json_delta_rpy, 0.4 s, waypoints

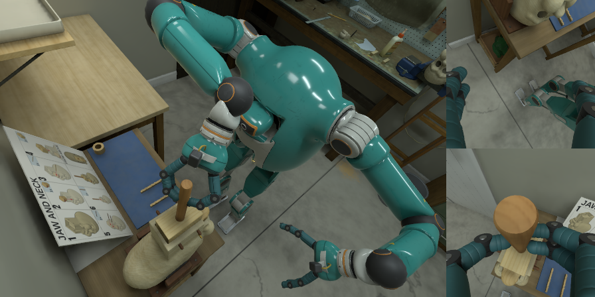R 518 124 1161, 62 27 -74, 43 -90 4, 14, tips 0 -18 129, 12 13 130, -12 14 131. L 317 361 966, 26 -53 -80, -54 -77 33, 126, tips 0 75 145, 12 -74 147, -12 -74 147. Base. Camera 639 260 1620, -49 -34 -80, -75 63 20

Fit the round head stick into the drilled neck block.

{"right": {"position": {"x": -0.7, "y": -0.5, "z": -10.4}, "grip": 0.00, "thumb": {"thumb_x": 0.0, "thumb_y": 14.0, "thumb_z": -7.0}, "index": {"index_x": 0.0, "index_y": -10.0, "index_z": -5.0}, "middle": {"middle_x": 0.0, "middle_y": -16.0, "middle_z": -11.0}}, "left": {"position": {"x": -0.1, "y": 0.1, "z": -0.2}}, "base": {"forward": -0.1, "left": -0.2, "turn_left": 0.0}}
